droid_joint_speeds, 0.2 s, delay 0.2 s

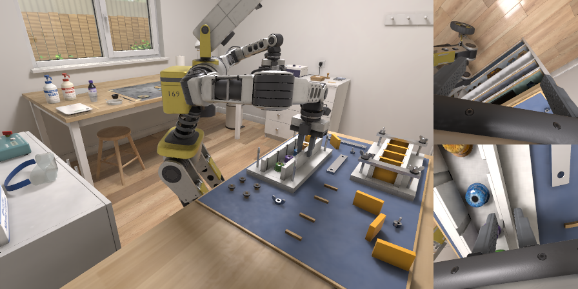R joints 104 46 -108 109 -83 79 5, 419 -184 69, 0 0 -100, 83 -56 0, 25. L joints 113 81 -89 119 105 -109 -44, 330 350 200, 0 0 -100, 100 9 0, 110. Torso joints 371. Base. Camera 207 -981 452, -11 90 -42, 99 13 1

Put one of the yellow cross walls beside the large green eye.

[0.07, 0.18, 0.01, -0.28, 0.06, 0.13, 0.46, 0.77, 0.00, 0.00, 0.00, 0.00, 0.00, 0.00, 0.00, 0.00, 0.000, 0.000, 0.000, 0.00]
